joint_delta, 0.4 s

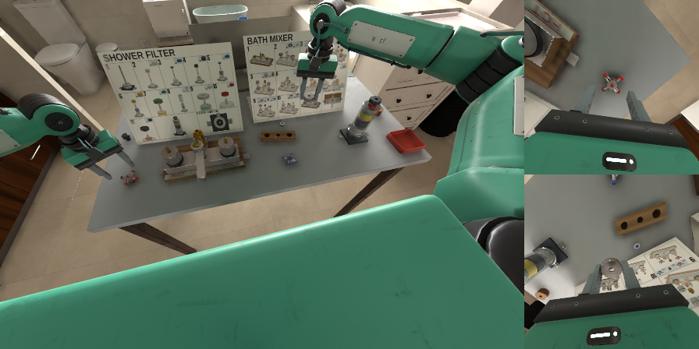R joints 98 50 -93 94 -85 93 -115, 624 -308 158, 0 -1 -100, 38 93 -1, 37. L joints 101 64 -108 113 91 -80 76, 525 346 71, 0 -1 -100, -47 88 -1, 59. Torso joints 599. Base. Camera 122 -16 526, 52 -13 -85, -24 -97 0

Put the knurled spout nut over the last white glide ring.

R500417513546514499466490 L489500487497483516503500 B500500500
